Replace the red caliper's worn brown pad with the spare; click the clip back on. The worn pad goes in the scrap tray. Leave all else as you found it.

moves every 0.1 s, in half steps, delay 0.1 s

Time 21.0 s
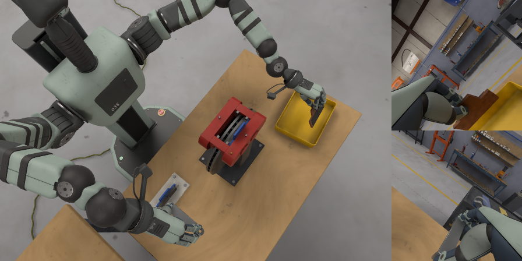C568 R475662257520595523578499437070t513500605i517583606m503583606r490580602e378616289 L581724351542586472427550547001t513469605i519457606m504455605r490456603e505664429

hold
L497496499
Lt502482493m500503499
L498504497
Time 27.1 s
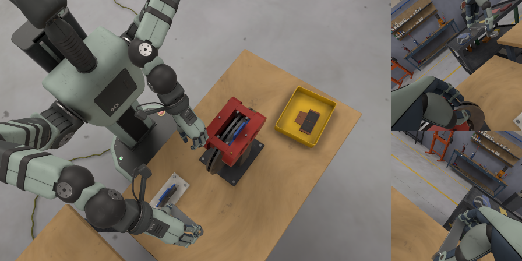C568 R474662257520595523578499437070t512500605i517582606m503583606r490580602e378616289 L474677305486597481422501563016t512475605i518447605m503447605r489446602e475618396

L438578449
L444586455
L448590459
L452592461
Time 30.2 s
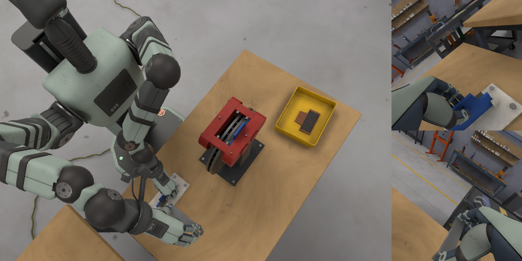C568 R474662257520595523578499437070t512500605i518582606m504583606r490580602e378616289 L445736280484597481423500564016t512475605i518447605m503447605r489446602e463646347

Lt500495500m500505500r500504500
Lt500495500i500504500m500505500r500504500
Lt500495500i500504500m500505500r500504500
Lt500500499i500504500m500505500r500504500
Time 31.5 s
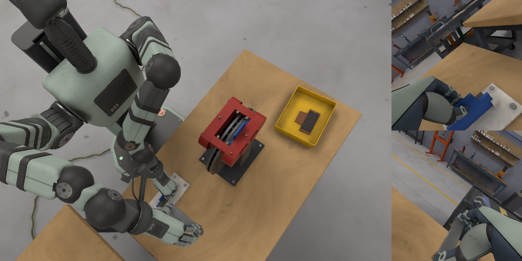C568 R474662257520595523578499437070t513500605i518582606m504583606r490580602e378616289 L445736280484597481423500564000t513469604i517456605m504456605r489457603e463646347

Lm500505498
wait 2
L499486503
L499472503
L501460502
L499454503
L498456504
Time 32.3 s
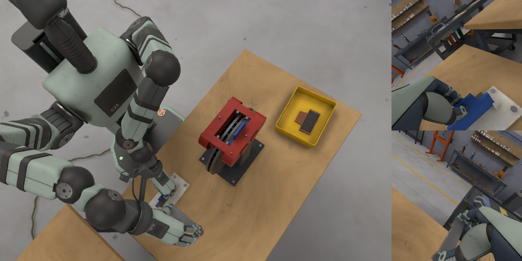C568 R474662256520595523578499437070t513500605i518582606m504583606r490580602e378616289 L446732280484597481423500564000t513469604i517456605m504456605r489457603e463644349

Rt504541495i498467500m499485500 L499460503
L501476502
Lt499485495i500509497
hold
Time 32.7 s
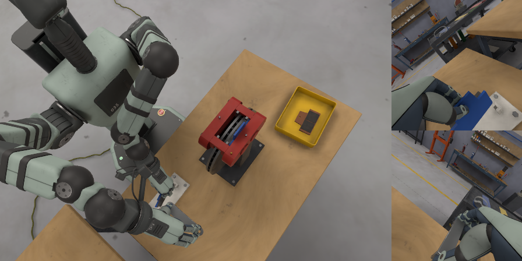C568 R474662257520595523578499437070t514500605i517582606m503582606r490580602e378616289 L445725280484597481423500564000t514468604i517455605m504457605r489460602e463640351

hold
hold
hold
L503482508
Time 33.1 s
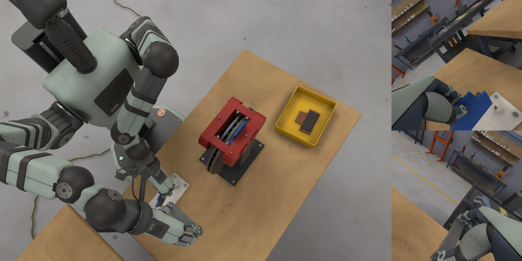C568 R474662257520595523578499437070t515499605i517582606m503582606r490580602e378616289 L446725280484597481423500563000t514468605i518455606m504457605r489460602e462640351

Rt501542495 L507464515497502499500
L514436522494506499500
L517418527493508497500
Rt500542495 L522404531492508495500
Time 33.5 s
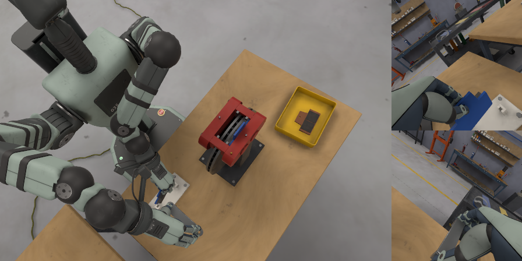C568 R474662256520595523578499437070t515499605i517582606m503582606r490580602e378616289 L448716283485597479424502565000t514468605i518455606m504457605r489460602e465635356

L521400534494508494500
L523396533494510494500
L522396531493510497500e527466573
L523396533493510497500e527474573
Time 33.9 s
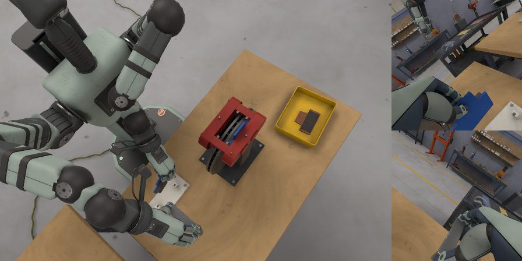C568 R474662257520595523578499437070t513499605i517582606m503582606r490580602e378616289 L452696289487596476429508570000t514468605i518455606m504457605r489460602e468625371

Rt500542495 L526396533492510495500
L531402538492510495500
L537408540492508495500t498485494
L552418545495506496500
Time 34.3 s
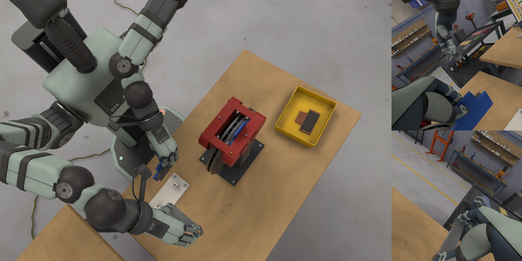C568 R474662257520595523578499437070t511499605i517582606m503582607r490580602e378616289 L458675296488595471434514574000t514468605i518455606m504457605r489460602e473619387

L567430550496506498500
L581448553496504498500
L587464552e543526565
L591478551499502498500
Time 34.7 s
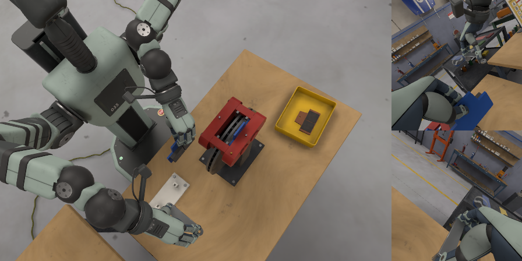C568 R474662257520595523578499437070t511499605i517582606m503582607r490580602e378616289 L473662306489594469437517576000t513468605i518454606m504457605r489460602e479620404

L594488552
L589492553
L581496551
L563506543
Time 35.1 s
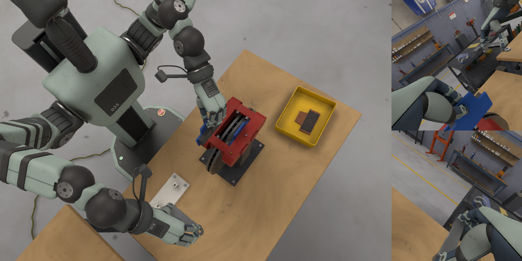C568 R475662257520595523578499437070t511499605i517582606m503582607r490580602e378616289 L492660316489594469438518576000t513468605i518454606m504457605r489460602e486627417

L546516535
Rt504542495 L530522529
L519520523
L507512515
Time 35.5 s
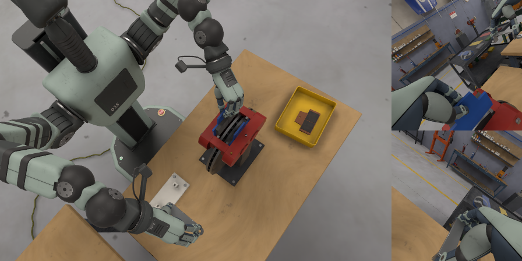C568 R475662257520595523578499437070t511499605i517582606m503582607r490580602e378616289 L502664323489594469438518576000t513468605i518454606m504457605r489460602e490632425

hold
hold
hold
hold
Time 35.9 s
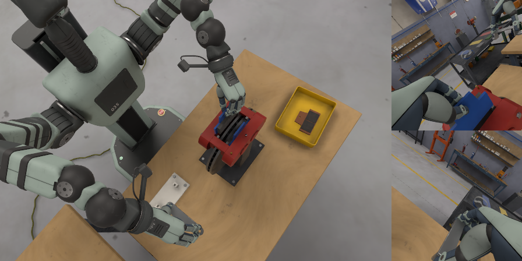C568 R474662257520595523578499437070t512499605i517582606m503582607r490580602e378616289 L502665324489595469438518576000t513468605i518454606m504457605r489460602e491634426

hold
L496498500
hold
Lt498485494r500501500
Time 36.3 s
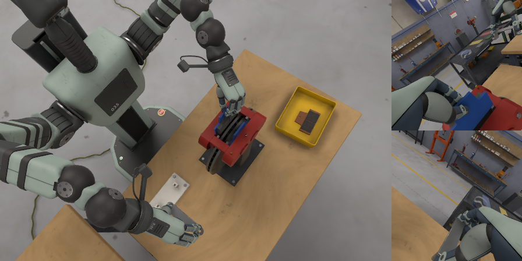C568 R475662257520595523578499437070t512499605i517582606m503582607r490580602e378616289 L502665324489595469438518576000t513468605i518454606m504457605r489460602e491634426

hold
hold
L499502503498498501500
L499508503499498503500
